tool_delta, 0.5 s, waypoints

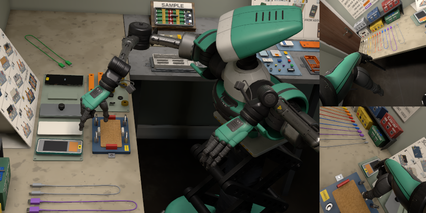R -123 1154 1491, -1 100 0, -80 -1 -60, 59, tips 14 -4 124, 15 96 125, 6 43 74, -10 40 66, -22 39 59. L 274 989 1174, -1 100 1, 88 0 47, 96, tips 15 12 123, 21 -106 124, 4 -106 125, -13 -107 122, -28 -104 102. Base. Camera 1247, 6 58 81, 100 -10 0

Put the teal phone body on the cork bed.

R486564507500498432501t500500500m500500500r500500500l501500499 L500500500 B500500500
